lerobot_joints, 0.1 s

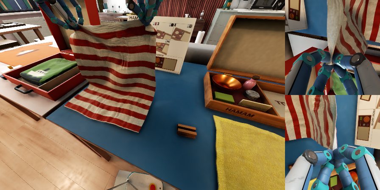R joints 110 23 -90 100 -100 73 -18, 439 44 293, 44 5 -90, 47 -86 18, 0, tips 0 -4 122, 9 0 119, 0 6 124, -4 0 127. L joints 84 76 -84 116 -104 59 -86, 501 278 264, 43 -11 -90, -80 -52 -31, 0, tips 0 7 122, 10 0 122, 0 -5 125, -11 0 120. Torso joints 485. Base. Head 8 45. Camera 157 11 321, 70 10 -71, 14 -99 0
{"right_j1.pos": 110.0, "right_j2.pos": 22.8, "right_j3.pos": -90.0, "right_j4.pos": 99.9, "right_j5.pos": -99.8, "right_j6.pos": 72.6, "right_j7.pos": -18.0, "right_grip.pos": 0, "right_thumb_x.pos": 0.0, "right_thumb_y.pos": -4.3, "right_thumb_z.pos": 122.0, "right_index_x.pos": 8.7, "right_index_y.pos": 0.0, "right_index_z.pos": 118.8, "right_middle_x.pos": 0.0, "right_middle_y.pos": 5.9, "right_middle_z.pos": 124.2, "right_ring_x.pos": -3.6, "right_ring_y.pos": 0.0, "right_ring_z.pos": 126.9, "left_j1.pos": 84.4, "left_j2.pos": 75.8, "left_j3.pos": -84.3, "left_j4.pos": 116.3, "left_j5.pos": -103.7, "left_j6.pos": 58.7, "left_j7.pos": -85.6, "left_grip.pos": 0, "left_thumb_x.pos": 0.0, "left_thumb_y.pos": 7.5, "left_thumb_z.pos": 122.0, "left_index_x.pos": 10.1, "left_index_y.pos": 0.0, "left_index_z.pos": 122.5, "left_middle_x.pos": 0.0, "left_middle_y.pos": -4.6, "left_middle_z.pos": 125.3, "left_ring_x.pos": -11.4, "left_ring_y.pos": 0.0, "left_ring_z.pos": 119.5, "t1.pos": 485.0, "forward.pos": 0.0, "left.pos": 0.0, "turn_left.pos": 0.0, "pan.pos": 8.0, "tilt.pos": 44.9}

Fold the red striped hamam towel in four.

{"right_j1.pos": 105.5, "right_j2.pos": 22.0, "right_j3.pos": -93.5, "right_j4.pos": 95.5, "right_j5.pos": -104.7, "right_j6.pos": 68.7, "right_j7.pos": -20.5, "right_grip.pos": 0, "right_thumb_x.pos": 0.0, "right_thumb_y.pos": 25.8, "right_thumb_z.pos": 93.2, "right_index_x.pos": -24.4, "right_index_y.pos": 0.0, "right_index_z.pos": 86.1, "right_middle_x.pos": 0.0, "right_middle_y.pos": -36.0, "right_middle_z.pos": 73.4, "right_ring_x.pos": 47.8, "right_ring_y.pos": 0.0, "right_ring_z.pos": 67.5, "left_j1.pos": 80.6, "left_j2.pos": 69.5, "left_j3.pos": -85.4, "left_j4.pos": 108.6, "left_j5.pos": -108.1, "left_j6.pos": 54.9, "left_j7.pos": -86.0, "left_grip.pos": 0, "left_thumb_x.pos": 0.0, "left_thumb_y.pos": -23.5, "left_thumb_z.pos": 95.0, "left_index_x.pos": -31.8, "left_index_y.pos": 0.0, "left_index_z.pos": 78.5, "left_middle_x.pos": 0.0, "left_middle_y.pos": 37.4, "left_middle_z.pos": 71.6, "left_ring_x.pos": 23.2, "left_ring_y.pos": 0.0, "left_ring_z.pos": 86.8, "t1.pos": 485.0, "forward.pos": 0.0, "left.pos": 0.0, "turn_left.pos": 0.0, "pan.pos": 8.0, "tilt.pos": 44.9}
